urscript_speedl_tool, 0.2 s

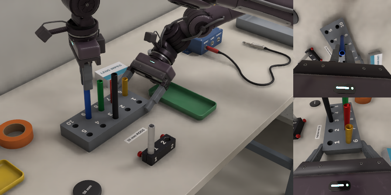R -25 704 1015, -55 53 -64, -76 0 65, 100. L -130 592 918, 1 100 1, -34 0 94, 14. Camera 728, 1 57 82, 100 -2 0

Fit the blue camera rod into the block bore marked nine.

speedl(in_tool([0.000, 0.000, 0.000, 0.00, 0.00, 0.00]), a=5) # right
rq_move(47) # right
speedl(in_tool([0.000, 0.000, 0.000, 0.00, 0.00, 0.00]), a=5) # left
rq_move(255) # left
